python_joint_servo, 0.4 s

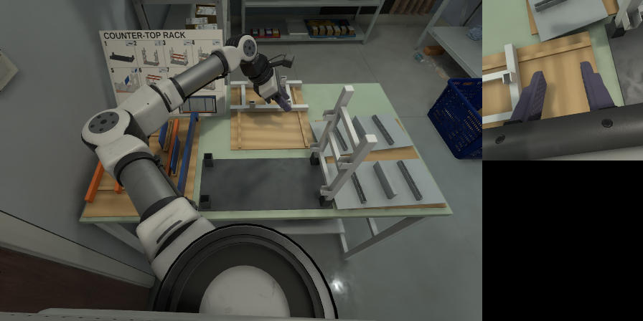R joints -48 85 87 92 66 65 50, 797 -120 966, 3 -64 -77, -100 -5 0, 42. Torso joints 674. Base. Head 2 56. Camera 241 3 1454, 56 2 -83, 3 -100 0
arm.servo_j([-0.841, 1.479, 1.523, 1.605, 1.153, 1.137, 0.866])
arm.gripper.move(0.042)
torso.move(0.674)
base.move(0.000, 0.000, 0.000)
head.move(0.034, 0.977)

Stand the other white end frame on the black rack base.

arm.servo_j([-0.634, 1.432, 1.524, 1.163, 1.145, 1.215, 1.104])
